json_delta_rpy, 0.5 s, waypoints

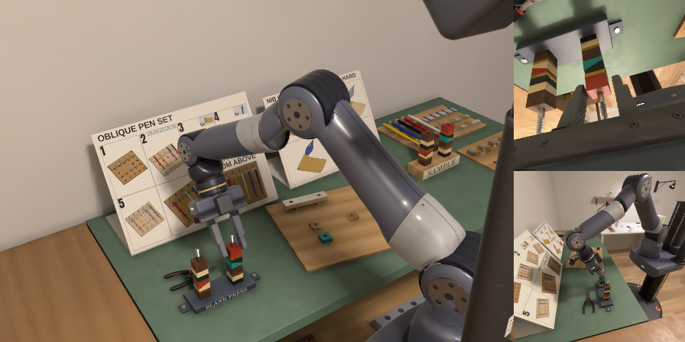R 508 137 108, -53 6 -85, -13 -99 1, 36. Base. Camera -283 668 876, 68 -52 -52, -63 -78 -4

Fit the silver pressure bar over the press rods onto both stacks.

{"arm": {"position": {"x": 42.9, "y": -8.8, "z": 24.2}, "rotation": {"roll": -0.1, "pitch": -0.3, "yaw": 1.0}}, "base": {"forward": 0.1, "left": 0.1, "turn_left": 0.0}}
